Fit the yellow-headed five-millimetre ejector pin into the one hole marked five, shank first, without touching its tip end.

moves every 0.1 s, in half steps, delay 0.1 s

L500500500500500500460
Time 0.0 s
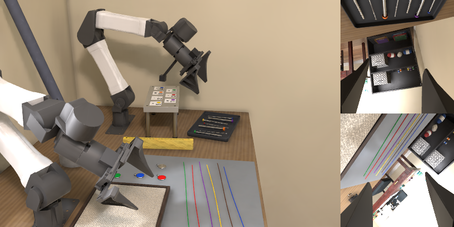C521 R485603408584554496539444573075 L526587554575565486544467584075

L504514505502498513460
L513534514505494530460
L520558522508488549478
L522572527509484564500
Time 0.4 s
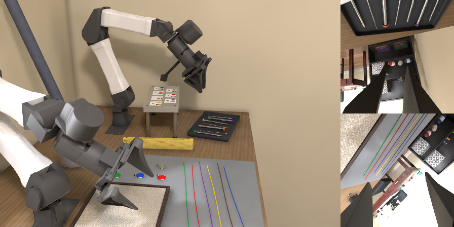C521 R485603408584554496539444573075 L527592555566574489546471584022

L522580532509482573500
L524582535508480574500
L523582537507478572500
L520580535505480568500
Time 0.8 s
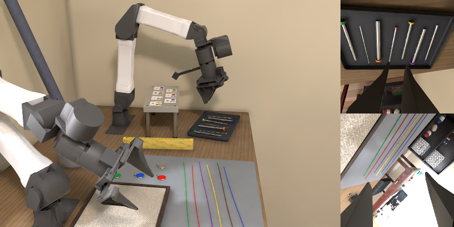C521 R485603408584554496539444573075 L532607561529596499547487587022

L514574530502484556500
L507564522501488537500
L501542514500492521500
hold
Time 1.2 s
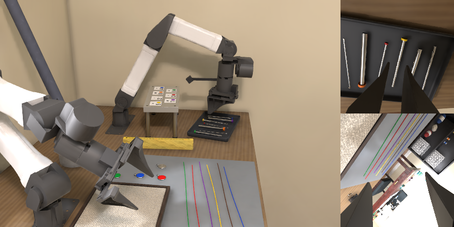C521 R485603408584554496539444573075 L535619565499600502542498591022

L501508503
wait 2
L499518502500500504500
L496538503499502506500
L496548503499504506500
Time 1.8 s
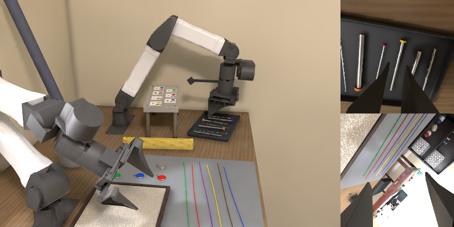C521 R485603408584554496539444573075 L535621566497600502541499591022

L495548504
L497538505
L496532503
L495526502498500504500
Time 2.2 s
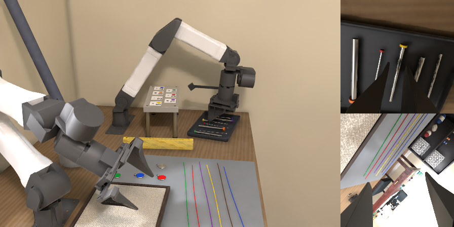C521 R485603408584554496539444573075 L536627566496600502543500590022

L495526502
hold
L495516502
L495512502
L496510503
L496508503
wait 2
L496508503499500502478
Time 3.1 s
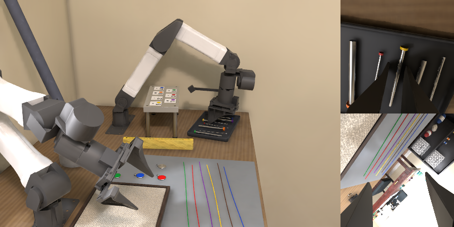C521 R485603408584554496539444573075 L535629566496600502543500590022

hold
L496508503
hold
hold
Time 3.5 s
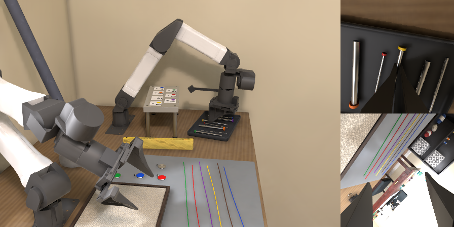C521 R485603408584554496539444573075 L535629566496600502543500590004

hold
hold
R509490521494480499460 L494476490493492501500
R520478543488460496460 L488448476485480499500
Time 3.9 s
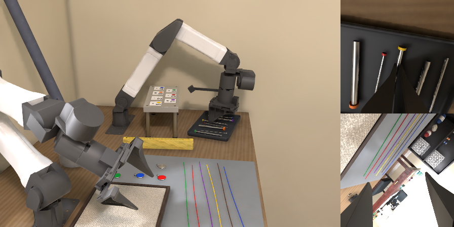C521 R485603408584554496539444573075 L535629566496600502543500590004

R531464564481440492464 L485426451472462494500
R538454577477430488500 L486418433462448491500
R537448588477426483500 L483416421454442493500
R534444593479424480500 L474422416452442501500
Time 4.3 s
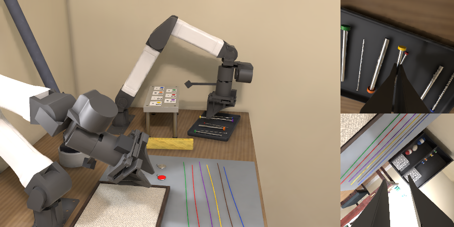C521 R489599418582553518512452587030 L532620558497599485524515596005

R532446594478426477500 L467426417450444509500
R532442598478426473500 L464426418449446516500
R528440601479428466500 L466420419447450519500
R525438602479430464500 L471414419445454523500
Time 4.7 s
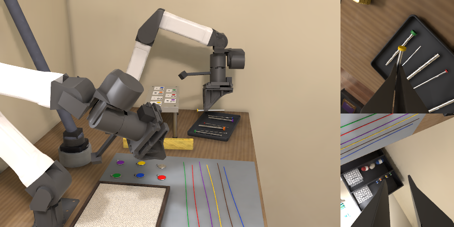C521 R494590436573548549465465587030 L527607542504589455488545589004

R524440603477430458500 L470404421444458529500
R524440603479434455500 L467398426444462533500
R523440601479436450500 L463398433444468538500
R522438600481440447500 L459400437443474542500
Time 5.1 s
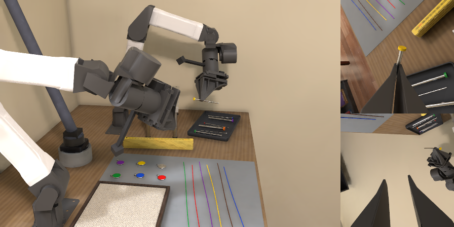C521 R498581454557542571425490566030 L522590527505570428457566561004

R525436602483442443500 L460406443448484543500
R526436609484444441500 L464412449453490541500
R525436615486446441500 L471430462464496533500
R520436620489448440500 L474450473473498526500
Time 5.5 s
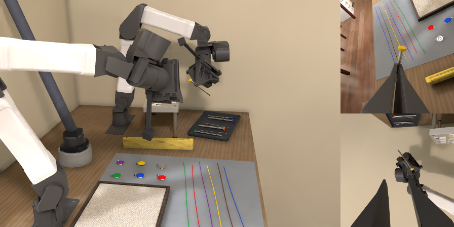C521 R502571472541535584409525533030 L516574517500543410431565532004

R515442617493454442500 L482470483484500514500
R510452609494460447500
R508466592497472460500
R510480571498482474500
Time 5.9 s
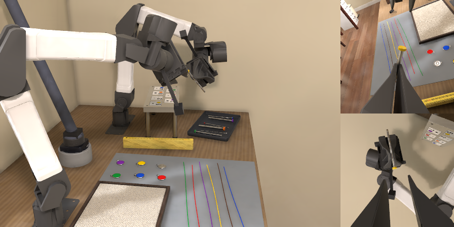C521 R505561493526529592419558505030 L513568514497533406423559524004

R509490543500490487500
R506492523
hold
hold
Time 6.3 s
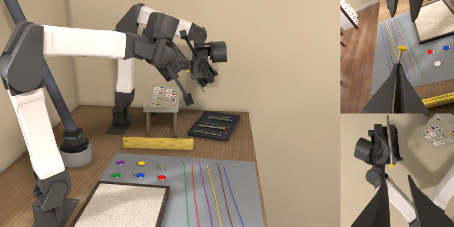C521 R506560501521528594424566498030 L513568514497533406423559524004

R509500516500498500500
R515508526499498506500
R517510536500498509500
R513508539500498509500
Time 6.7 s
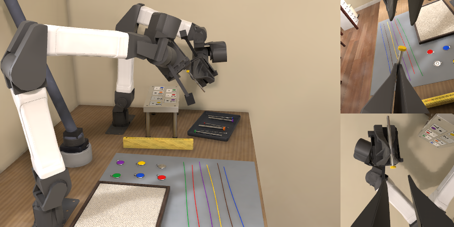C521 R507561503520528594424564497030 L513568514497533406423559524004

R512504541
R514502542
R515502540501500503500
R513504536
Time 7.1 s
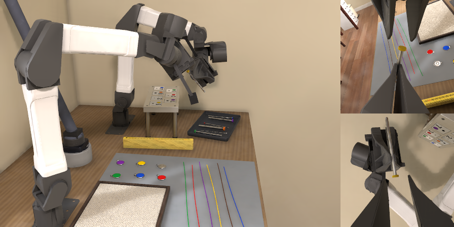C521 R510562509518530594421561496030 L513568514497533406423559524004

R509502530
R506500523
R504496518
hold
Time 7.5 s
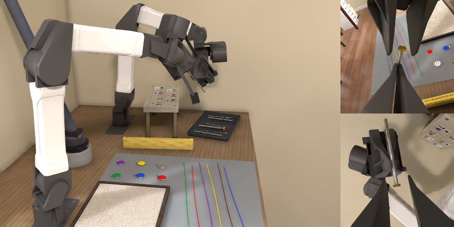C521 R511563514518530594420560496030 L513568514497533406423559524004

hold
hold
R504494509503500499470
hold
hold
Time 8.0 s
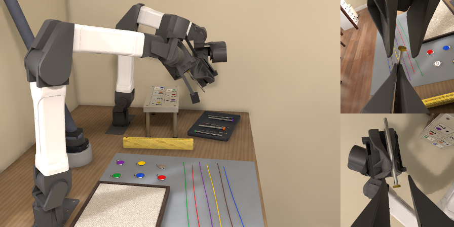C521 R511563514518530594420560496026 L513568514497533406423559524004

hold
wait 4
L495492497496502500526
hold
hold
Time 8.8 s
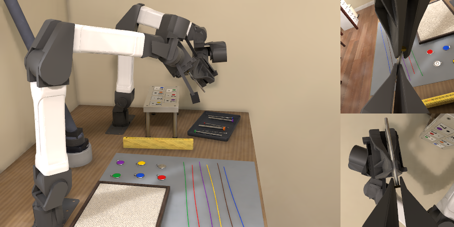C521 R511563515518530594420560496009 L513568514497533406423560524006

hold
hold
hold
L500488518499500497500
L503484540504498497500
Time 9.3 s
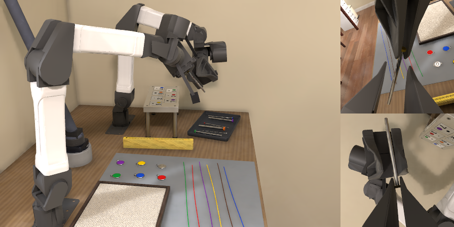C521 R511563515518530594420560496009 L513568514497533406423560523030

L509482555517488507500
R499496511501500503500 L514488559530478516500
R487504525497506514500 L515496553538470522500
R470512543493514530500 L514494546540464523500
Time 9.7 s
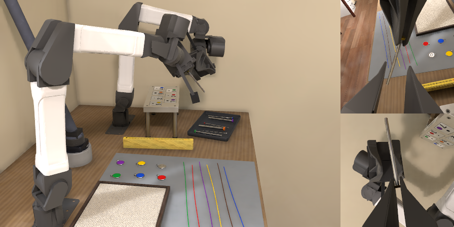C521 R511563515518530594419559497009 L514566523502544410417551524030

R454516561490522544500 L511490542539458521500
R445516573489528551500 L513488543537456520500
R438514574487534550500 L514488542532456517500
R432512573488538548500 L515490540528458515500
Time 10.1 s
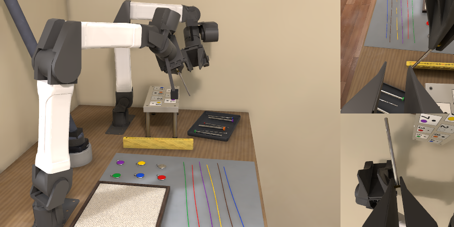C521 R503566526522541588406535507009 L517566531514565426406533511030

R428512568489542546500 L509490534521466511500
R427514565491542543500 L503490529517474507500
R434516556494538533500 L500490521510484503500
R443518542496532525500
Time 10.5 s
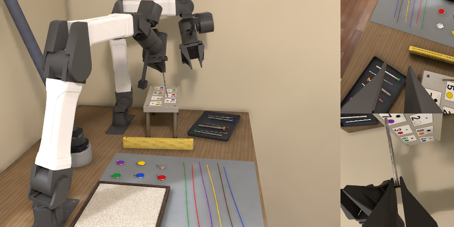C521 R490568538530554578405509531009 L518565536522575438403525496030

R459526530496522516500
R472530523497514510500 L498492504
R485524515499508506500
hold
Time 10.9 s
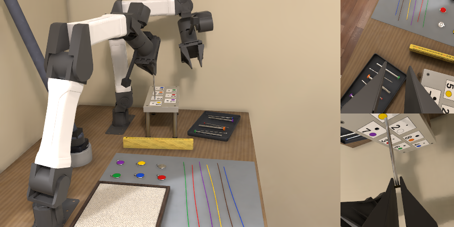C521 R483572543535559573410500543009 L518565537522576439403524495030

hold
hold
R496500498501502503500
R497488494503504504500
R492486494504504505500
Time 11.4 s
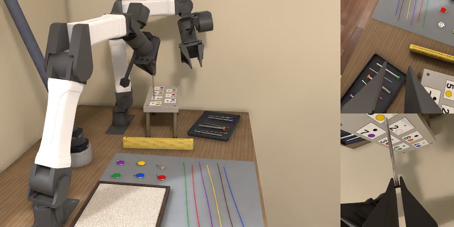C521 R483571543535558573410499544009 L518565537522576439403524495030

R492482494
hold
hold
R497482494504502502500
hold
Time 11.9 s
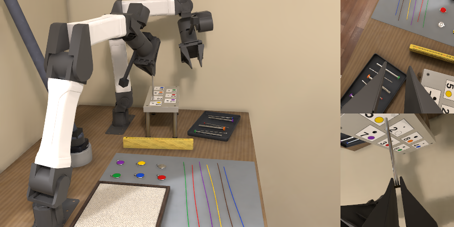C521 R482572542535559573411497545009 L518565537522576439403524495030

hold
R496478495
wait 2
R502496501500500500500
R504510505498498499500
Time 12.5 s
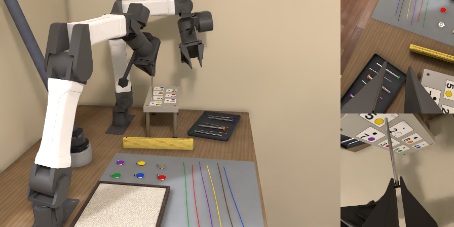C521 R482572542535560572411496546009 L518565537522576439403524495030

R505512507498498499500
R505512507
R503514506497498501500
hold
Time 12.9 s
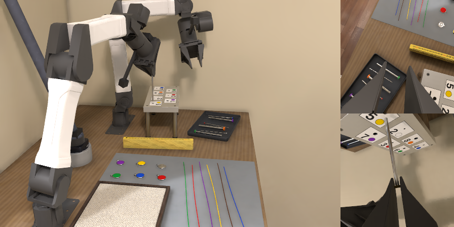C521 R483573542535560572411497546009 L518565537522576439403524495030

hold
hold
R503512506497500501500
R503520506496500503500
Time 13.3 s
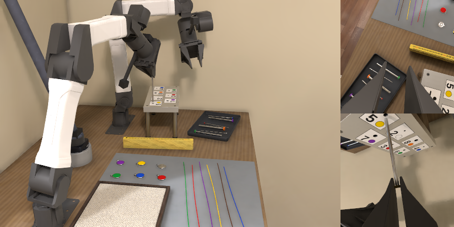C521 R483574542535561572411497545009 L518565537522576439403524495030

R506522506
R503518504496500503500
R503516504
R502518505
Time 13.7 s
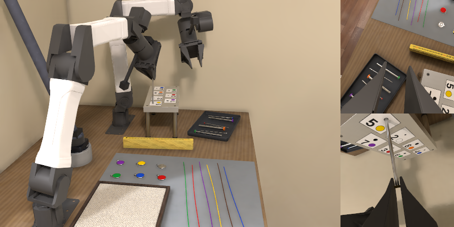C521 R483576543534562571411497545009 L518565537522576439403524495030

hold
hold
R497516496502500501500
R491520491506500501500
R492534485504500502500
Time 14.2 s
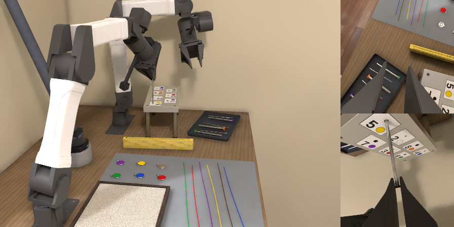C521 R482576543534561571411497545009 L518565537522576439403525495030

R493540487497500505500
R491526491495500504500
hold
hold
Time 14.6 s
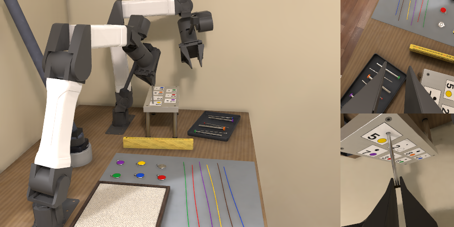C521 R482581543534560572411497545009 L518565537522576439403525495030

R493526487494500506500
R490538490
R488544489492498507500
R491546486
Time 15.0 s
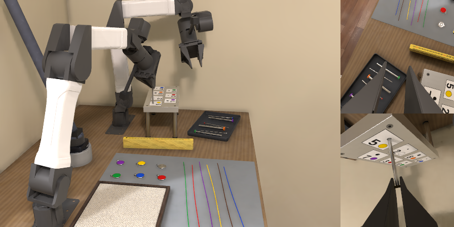C521 R482584543534561572411496545009 L518565537522576439403525495030

R487546486
R488550484
R488542484
hold
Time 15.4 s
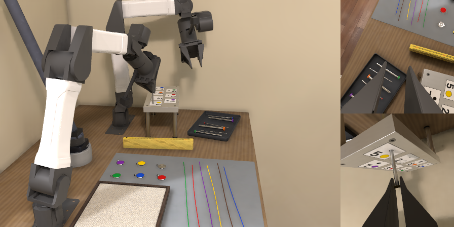C521 R482588543534560572411496545009 L518565537522576439403525495030

hold
hold
R490544485487500507500
R491564486
R495576484486500506500
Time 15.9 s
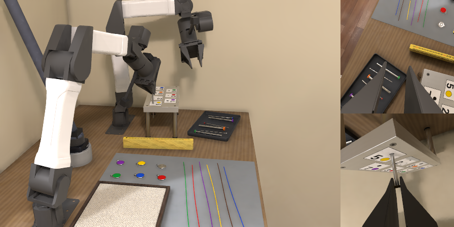C521 R482589543534560572411497545009 L518565537522576439403525495030

R490576485
R491570484
R493566483
R491564484
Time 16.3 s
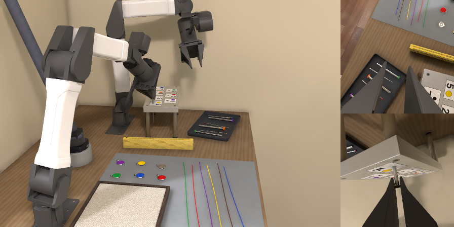C521 R482594543534560572411497545009 L518565537522576439403525495030

R493560483
R489550483487500507500
hold
hold
R492546482487500507515
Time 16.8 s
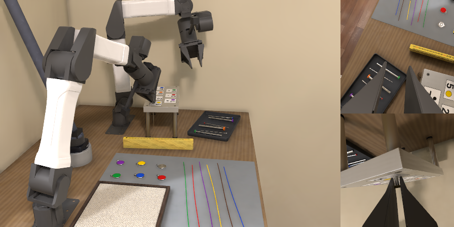C521 R482596543534560572411497545009 L518565537522576439403525495030

hold
hold
hold
hold
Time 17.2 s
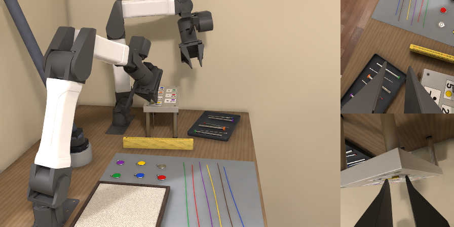C521 R482596543534560572411496545024 L518565537522576439403525495030

hold
R494502486492500502516
R496458486497500501500
R493424474500500500500
R485394469
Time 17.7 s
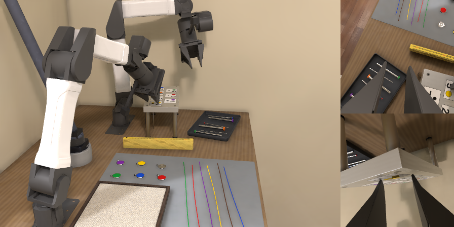C521 R482596542534562571411497545040 L518565537522576439403525495030

R482390470
R490404476
R494436486
hold
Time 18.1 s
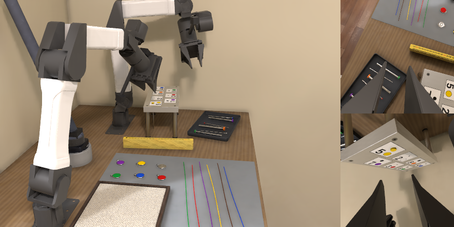C521 R479582537533562571411497545040 L518565537522576439403525495030

hold
hold
hold
hold
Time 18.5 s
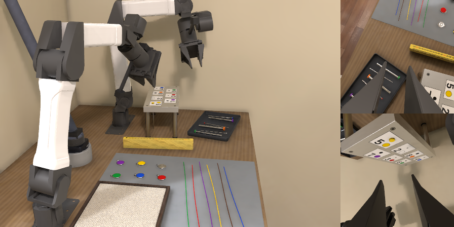C521 R479580536534561572411497545040 L518565537522576439403525495030

hold
hold
hold
hold
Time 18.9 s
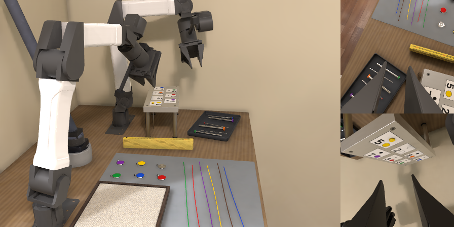C521 R479580536534561572411497545040 L518565537522576439403525495030

hold
hold
hold
hold
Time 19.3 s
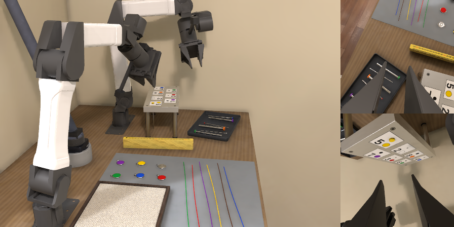C521 R479580536534561572411497545040 L518565537522576439403525495030

done
